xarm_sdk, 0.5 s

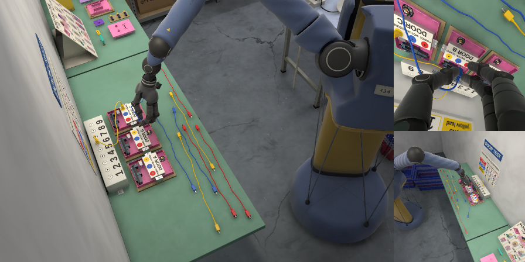R 189 -1009 143, 27 -27 -93, 54 84 -8, 9, tips 0 -11 174, 15 27 178, -15 14 178. Base. Camera 1211 -521 1375, -61 -15 -78, -14 99 -8
arm.set_servo_cartesian([189.4, -1009.4, 143.0, -174.9, 21.7, 148.9])
arm.set_gripper_position(50)
arm.move_thumb(0.0, -11.2, 173.7)
arm.move_index(15.2, 26.8, 178.1)
arm.move_middle(-15.2, 13.8, 177.9)
base.move(0.0, 0.0, 0.0)

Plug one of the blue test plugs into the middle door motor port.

arm.set_servo_cartesian([214.8, -1038.1, 91.1, -171.5, 23.1, 152.5])
arm.set_gripper_position(0)
arm.move_thumb(0.0, 0.8, 167.8)
arm.move_middle(-14.2, -6.3, 168.7)
